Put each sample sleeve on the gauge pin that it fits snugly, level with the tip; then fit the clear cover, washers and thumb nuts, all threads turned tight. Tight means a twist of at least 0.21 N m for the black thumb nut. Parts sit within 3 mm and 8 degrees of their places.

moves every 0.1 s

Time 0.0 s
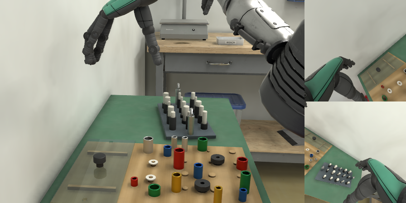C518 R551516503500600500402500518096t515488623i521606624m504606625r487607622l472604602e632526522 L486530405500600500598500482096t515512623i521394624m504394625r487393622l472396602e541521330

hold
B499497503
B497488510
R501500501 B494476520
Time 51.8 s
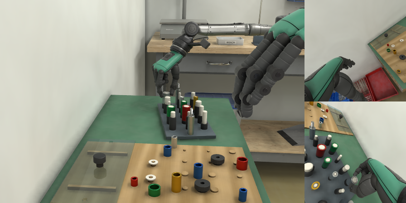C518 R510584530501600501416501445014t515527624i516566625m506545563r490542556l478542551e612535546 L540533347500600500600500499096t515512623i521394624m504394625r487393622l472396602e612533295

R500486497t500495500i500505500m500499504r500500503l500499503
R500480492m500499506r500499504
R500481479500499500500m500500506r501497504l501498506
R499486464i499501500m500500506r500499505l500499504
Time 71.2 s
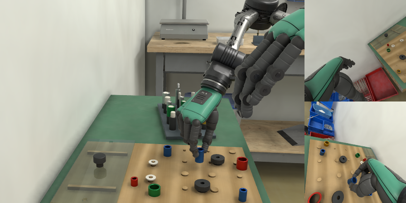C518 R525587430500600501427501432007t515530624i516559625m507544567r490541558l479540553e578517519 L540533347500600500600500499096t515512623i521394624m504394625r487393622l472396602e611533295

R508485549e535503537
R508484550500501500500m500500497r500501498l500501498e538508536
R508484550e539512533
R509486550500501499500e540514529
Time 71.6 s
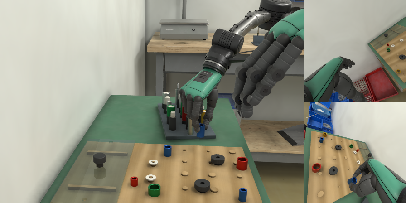C518 R528580452499600501426500433007t515530624i516559625m507544564r490541556l478541551e593520535 L540533347500600500600500499096t515512623i521394624m504394625r487393622l472396602e611533295

R508485551m500501499r499501499l500501499
R508486551501501499500
R508486551
R508488551501501500500
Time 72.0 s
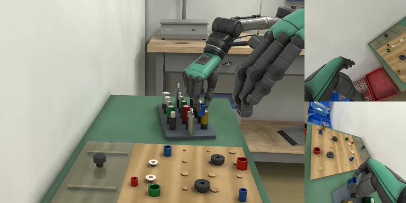C518 R532574474500600500425500434007t515530624i516559625m507545563r490542556l478542551e611528545 L540533347500600500600500499096t515512623i521394624m504394625r487393622l472396602e611533295

R507492551501502500500
R507496549
R506501541
R505506532500500499500
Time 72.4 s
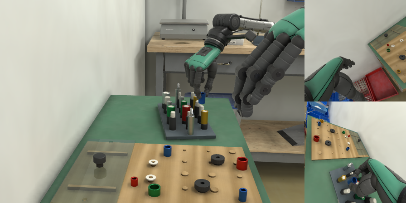C518 R534573492499600501424500435007t515530624i516559625m507545563r490542556l478542551e624537549 L540533347500600500600500499096t515512623i521394624m504394625r487393622l472396602e611533295

R503507521
R502506511
R501503505
hold
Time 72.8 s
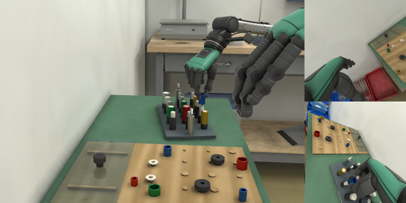C518 R535575497500600500424500435007t515530624i516559625m507545563r490542556l478542551e627539549 L540533347500600500600500499096t515512623i521394624m504394625r487393622l472396602e611533295

R500500500
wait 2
R500501500501500500500
R500503500
R501506500501500500500
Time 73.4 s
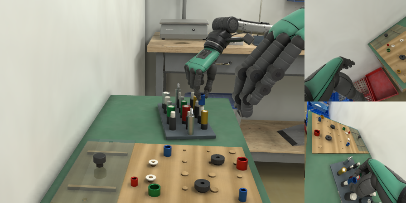C518 R535576497500600501424501435007t515530624i516559625m507545563r490542556l478542551e627539549 L540533347500600500600500499096t515512623i521394624m504394625r487393622l472396602e611533295

R501508500
R500512500
R500515500
R501515500
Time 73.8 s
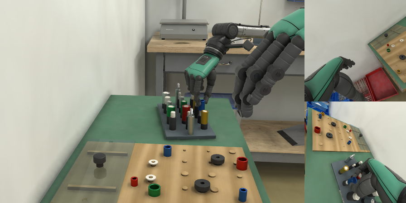C518 R535581497500600502424501435007t515530624i516559625m507545563r490542556l478542551e628540549 L540533347500600500600500499096t515512623i521394624m504394625r487393622l472396602e611533295

R501512500
R500506500
R500502500
hold
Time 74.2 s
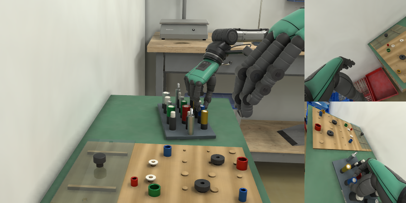C518 R535585497500600502424501435007t515530624i516560625m507545563r490542556l478542551e628540549 L540533347500600500600500499096t515512623i521394624m504394625r487393622l472396602e611533295

hold
R500499500500502500500t502511497i501490497r500501500
R500499500500503500500t501504499i501497499
R500499500500503500500t500499500i500501500r500499500
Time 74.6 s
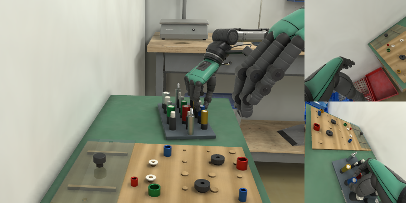C518 R535585497500600502423501437008t516530624i516560625m507545563r490543556l478542551e628541549 L540533347500600500600500499096t515512623i521394624m504394625r487393622l472396602e611533295

R500498500500503500500t500499500i500501500r500499500
R500496500t500498500i500501500
R500493500500501500500t500498500i500502500
R499485498t500494500i500507500m500500502r500500501l500499501
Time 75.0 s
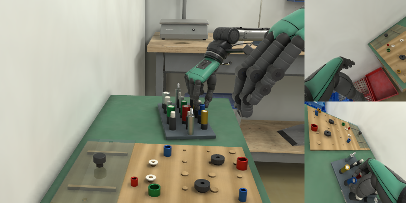C518 R535583497500600502421501439011t515527624i516562626m507545563r490542556l478542551e628540549 L540533347500600500600500499096t515512623i521394624m504394625r487393622l472396602e611533295

R497477494t500493500i500509500m500498504r500499504l501497503
R491474482t500496500m500499507r500499507l500499504
R484476469m499499507r500499506l501498504e470477496
R479481460500501500500m499500506l501499505e463469492 Le502497499
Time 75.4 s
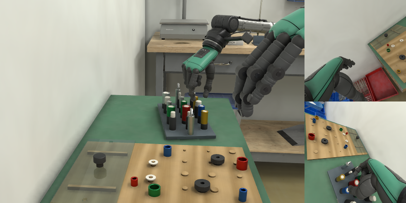C518 R531573490500600502421502439020t515522624i516571626m507543570r490540562l478540555e621535548 L540533347500600500600500499096t515512623i521394624m504394625r487393622l472396602e611533295

R477487456m500500504r500499503l501499504e459468486
R477497455499501500500r500500502l500500503e460473484 Le499501499
R477505456499501500500i499500500m500501502r500500502
R476511456499501501500l500500501
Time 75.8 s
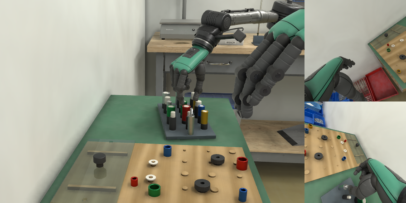C518 R521571471501600502420502440020t515522624i516571626m506543574r490540565l478539559e603523541 L540533347500600500600500499096t515512623i521394624m504394625r487393622l472396602e611533295

R478519457499501501500r500500501
R479525459499501501500e463491474
R481528462e465493472
R484526469500501501500
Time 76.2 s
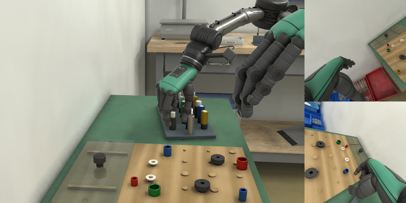C518 R512581453501600501419501442021t515522624i515572626m506544574r490540566l478539559e587518529 L540533347500600500600500499096t515512623i521394624m504394625r487393622l472396602e611533295

R488522476
R492515484
R495509491
R498504496
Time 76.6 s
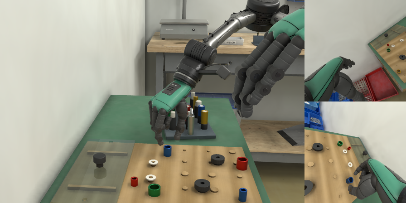C518 R508587445500600502418501442021t515522624i515572626m506544574r490540566l478539559e580519523 L540533347500600500600500499096t515512623i521394624m504394625r487393622l472396602e611533295

hold
hold
hold
R499506500t500505500i500494500
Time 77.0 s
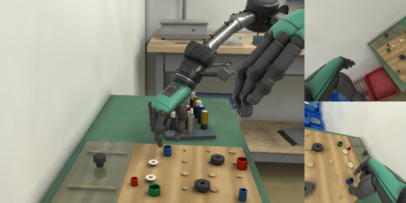C518 R508588444500600501418501442020t515522624i515572626m506544574r490540566l478539559e580519523 L540533347500600500600500499096t515512623i521394624m504394625r487393622l472396602e611533295

R499512500
R500513500i500493500
R500509500t500504500i501493500
Ri501494500
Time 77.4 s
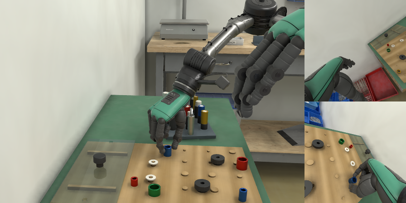C518 R508593444500600501418501442010t515528624i516563626m506544574r490540566l478539559e579521522 L540533347500600500600500499096t515512623i521394624m504394625r487393622l472396602e611533295

R500501501t500504500i501493500
Rt499504500i500493500
Rt500504499i500494498m500500499
Rt501510497i502490496m500500497r500500498l501501498
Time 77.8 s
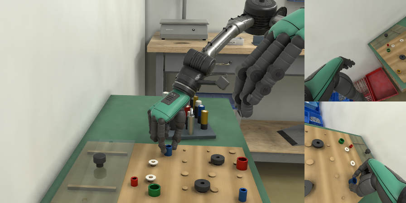C518 R508593445500600501418501442008t515528625i516559626m506544574r490540566l478539559e579521522 L540533347500600500600500499096t515512623i521394624m504394625r487393622l472396602e611533295

Rt502515495i503486494r500500497
Ri502487495m500500497l501500497
R501497500t502515496i502486495m500500497r500500497l500500498
R501492501m500500497r500500497l500500498
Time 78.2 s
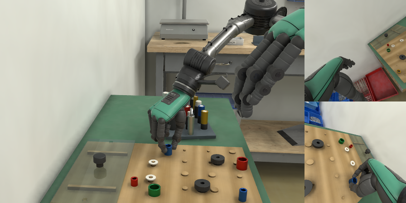C518 R508592445500600501418501442007t515530624i516559626m506544570r490540562l479540556e579521522 L540533347500600500600500499096t515512623i521394624m504394625r487393622l472396602e611533295

R502484507m500500497l500500498
R504476515t501510498i501490497m500500497r500500497l501501498e514492511
R508471525t501506499i500493498m500500497l501501498
R511470535500501500500m500500497r500501498l500501498
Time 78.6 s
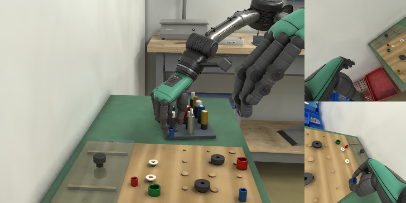C518 R510582453500600501418500442008t515529624i516559626m506544566r490540559l479541553e585519527 L540533347500600500600500499096t515512623i521394624m504394625r487393622l472396602e611533295

R513475543t501508498
R514481547500501499500t501510497i501491497m500500498r500501499l500501499
R514488550500501499500t501511497i502489497r500501499l500501499e536512524
R515493552500501500500t501512497i502488496m500501498r500501498e538515522
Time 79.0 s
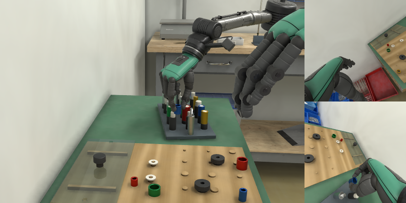C518 R516575473500600501417500444007t516530624i516559626m506544564r490541558l478542552e599523539 L540533347500600500600500499096t515512623i521394624m504394625r487393622l472396602e611533295

R515497552500501500500t501513496i502486495l500500499e537518519
R515499552500502499500t501515496i502485495r499501499
R516500553501502499500
R516501553r500501499
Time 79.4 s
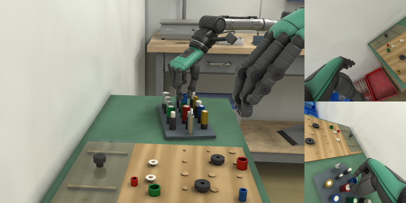C518 R522574496500600500416500446007t515530624i516559626m506545563r490542556l478542551e615531547 L540533347500600500600500499096t515512623i521394624m504394625r487393622l472396602e611533295

R515501553501501500500
R515501552
R515502551500502499500
R514502549
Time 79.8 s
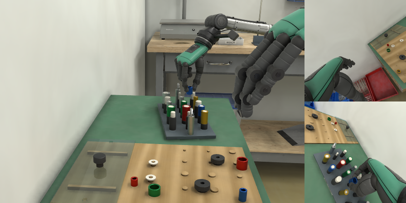C518 R529575518500600500415500447007t515530624i516559626m506545563r490543556l478542551e628540549 L540533347500600500600500499096t515512623i521394624m504394625r487393622l472396602e611533295

R512503542t501512496i502487495
R510503533t501511497i502489496
R507504522t500506499i501493498
R504504513m500499501r500500501
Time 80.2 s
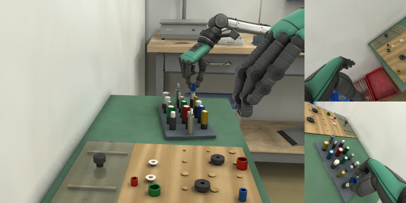C518 R532577531500600500415500447008t515529625i516559626m506545563r490543556l478542551e633543549 L540533347500600500600500499096t515512623i521394624m504394625r487393622l472396602e611533295

Rt501507498l500500501
R500500501m500499502
hold
hold
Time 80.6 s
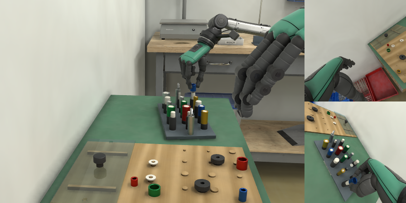C518 R532577532500600500415500447007t516529624i516559626m506544565r490543557l478542552e634543549 L540533347500600500600500499096t515512623i521394624m504394625r487393622l472396602e611533295

R500501500
R501503500500501499500
R501505500
R500508499e500504499
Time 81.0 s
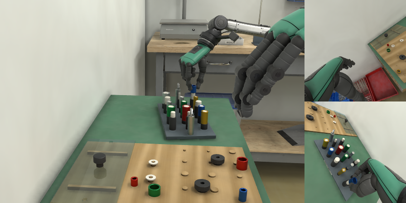C518 R532579532501600500415501448007t516529624i516559626m506544565r490543557l478542552e634543549 L540533347500600500600500499096t515512623i521394624m504394625r487393622l472396602e611533295

R500511499e501506499
R501512500
R501510500
R501509500
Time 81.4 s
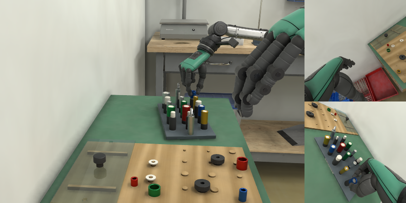C518 R532584532501600500414501448007t516529624i516560626m506544565r490543557l478542552e634545549 L540533347500600500600500499096t515512623i521394624m504394625r487393622l472396602e611533295

hold
R500501500
R500500500
hold
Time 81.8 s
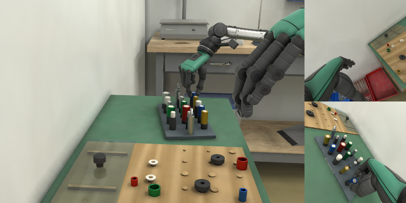C518 R532584532501600500414501448007t516529624i516559626m506544565r490543557l478542552e634545549 L540533347500600500600500499096t515512623i521394624m504394625r487393622l472396602e611533295

R500500500500499500500t500505499i501494498r500500501
R500500500500498500500t500502500i500498500r500500501
R500500500500497500500t500499500i500501500r500500499
R500499500500497500500t500499500i500501500r500500499
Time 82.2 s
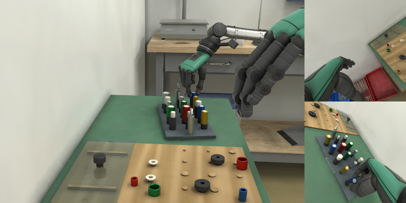C518 R532584532501600500416501445009t515528624i515561626m506544565r490543557l478542552e634545549 L540533347500600500600500499096t515512623i521394624m504394625r487393622l472396602e611533295

R500499500500497500500t500498500i500502500
R500497500t500498500i499503500
R500494500t500495500i499507500m500500501r500500501l500499501
R501488496t500490500i500513499m500500502r500500503l501498503
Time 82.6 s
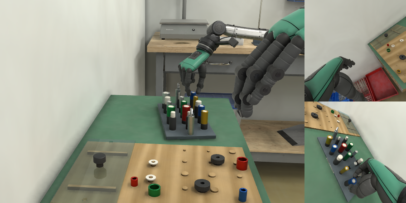C518 R532583532501600500417501444016t515524624i515566626m507544566r490542557l478541553e633544549 L540533347500600500600500499096t515512623i521394624m504394625r487393622l472396602e611533295

R502484489500499500500t500492500r500499503l500499502
R504485474500498500500t500496500m500497505r500497504l501498503
R506489459500497500500i500502500m500500506r500498504l501498503
R508494450500497500500t500501500m500500506
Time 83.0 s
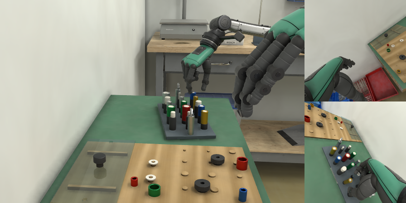C518 R535577519501600501419501441025t515518624i515575625m507543571r491540562l479538557e633544549 L540533347500600500600500499096t515512623i521394624m504394625r487393622l472396602e611533295

R509497446500496500500r500500502
R509499444500495500500r500500502l500500501
R509500444500494500500
R509500444499494500500r500500502l500501501
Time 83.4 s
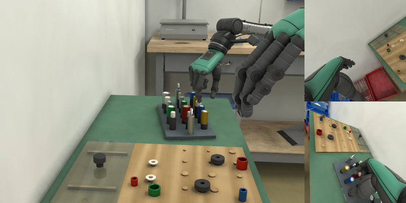C518 R539577495501600502424502435025t515519624i515575625m506543574r491540565l479538558e630541549 L540533347500600500600500499096t515512623i521394624m504394625r487393622l472396602e611533295

R509500444499494500500l500501501
R509500445499494500500
R509501445499495501500l500500501
R509501445499495501500m500500501e470478494 Le500500499
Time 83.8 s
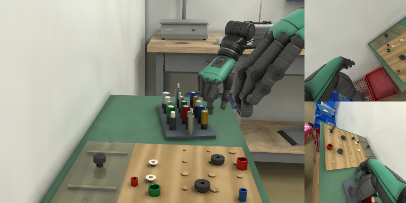C518 R543578471500600501429501429025t515519624i515575625m506543574r491540566l479539559e620535548 L540533347500600500600500499096t515512623i521394624m504394625r487393622l472396602e611533295

R510502444499494500500e466473489
R509503445500494500500 Le500499499
R509507446500495500500
R509508447499495500500
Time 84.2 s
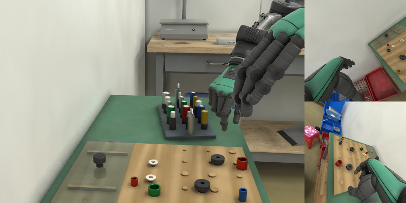C518 R547580447500600502435502424025t515519624i515575625m506543575r491540566l478539559e604523541 L540533347500600500600500499096t515512623i521394624m504394625r487393622l472396602e611533295

R509513450499496500500
R507515458499497500500
R505516468499498500500e471493476
R503513479e481496484
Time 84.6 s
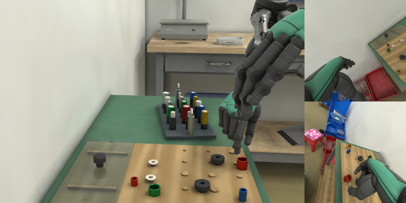C518 R550586431501600502438502421025t515519624i515575625m506543575r491540566l478539559e588517530 L540533347500600500600500499096t515512623i521394624m504394625r487393622l472396602e611533295

R502509488e489499491
R501504495
hold
hold
hold
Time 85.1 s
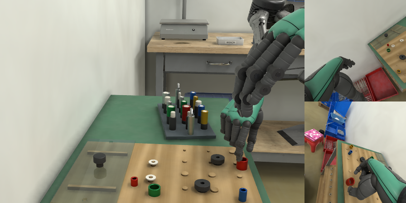C518 R550588429500600501438501421025t515519624i515575625m506543575r491540566l478539559e585517527 L540533347500600500600500499096t515512623i521394624m504394625r487393622l472396602e611533295

R499507501t500503500i500497500
R498513502500499501500t500505500i500495500
R499513501t500505500
R500510501t500505500i500495500
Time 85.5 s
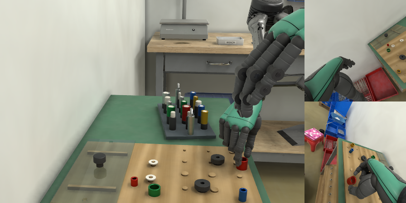C518 R550592429500600501439501421019t515523624i515571625m507543575r491540566l478539559e584519527 L540533347500600500600500499096t515512623i521394624m504394625r487393622l472396602e611533295

Rt500504500i500495500
Rt500504500i500495500
Rt500504500i500495500
Rt500505500i500495500
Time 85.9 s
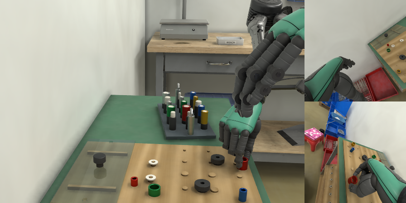C518 R550593429499600501439501421012t515528625i515566626m507543575r491540566l478539559e584520527 L540533347500600500600500499096t515512623i521394624m504394625r487393622l472396602e611533295

R500500500t500502499i500497499
Rt500507498i501493498m500500498r499501499l500501499
Rt501512496i502488496m500500497r500500497l501500497
R500497500t501515496i502486496m500500497l501501497
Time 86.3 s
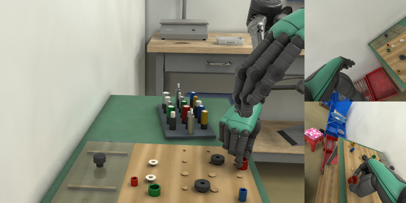C518 R550594429499600501439501421010t515528624i515564625m507543574r490540565l478539559e584520527 L540533347500600500600500499096t515512623i521394624m504394625r487393622l472396602e611533295

R500493501m500500497r500500497
R497485507500501500500m500500497r500500497l501501498
R493479516m500500497l500500498
R488475528500501500500m500500497r500500497l500500498e525497517
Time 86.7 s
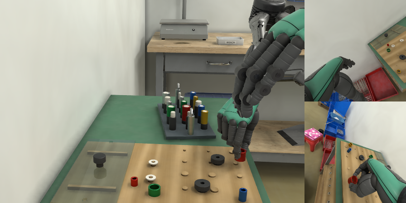C518 R548588432499600501438501421009t515529624i515564625m507543569r490540561l479540555e588519530 L540533347500600500600500499096t515512623i521394624m504394625r487393622l472396602e611533295

R484475538500502500500
R482477544500503500500m500500497r500501497l500501498
R481481546500503500500
R479483546501503500500m500500497l500501498
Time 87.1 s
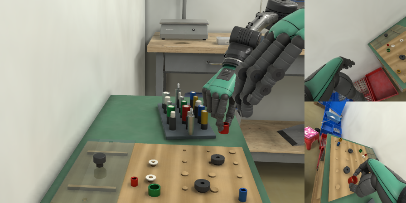C518 R541578450499600500436500424009t515529624i515564625m507544566r491541558l479541553e601523540 L540533347500600500600500499096t515512623i521394624m504394625r487393622l472396602e611533295

R479485547501503500500r499501498
R480486547501504500500
R480486548500504500500m500501498r499501499l500501499e518507507
R480486548500504500500e513503504
